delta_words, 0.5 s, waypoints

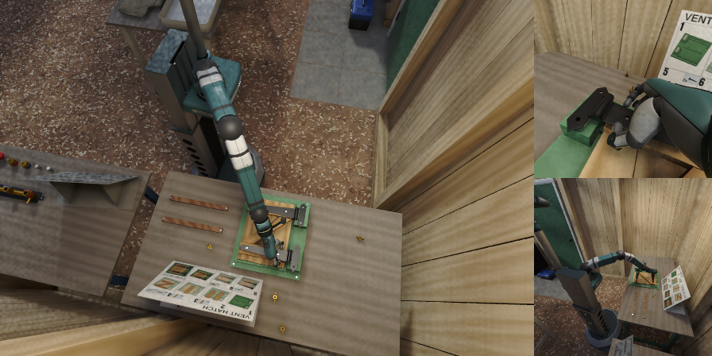R 50 1289 170, 50 85 -16, -20 -6 -98, 24, tips 18 21 107, 17 74 109, 7 45 63. Base. Camera 2198, -1 92 38, 100 1 0

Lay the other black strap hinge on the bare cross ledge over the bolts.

R down 12 tipaway 0 close 15t501522491i503477488m500500500 B500500500
